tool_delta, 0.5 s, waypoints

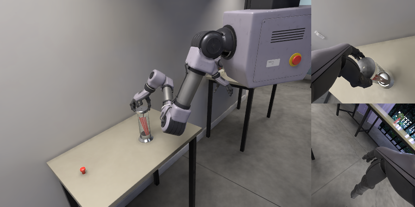R 465 629 1373, -2 100 6, 93 4 -38, 96, tips 15 -12 123, 26 105 124, 5 106 125, -16 106 122, -40 102 103. L -122 541 1029, 0 100 0, 99 0 -10, 72, tips 15 -7 124, 25 -95 127, 5 -92 125, -12 -43 55, -28 -40 51. Base. Camera 763, -3 45 89, 100 8 0

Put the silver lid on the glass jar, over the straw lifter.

R500500500 L506503524500500500485t499488500i500500500m500511499r500500500l500499500
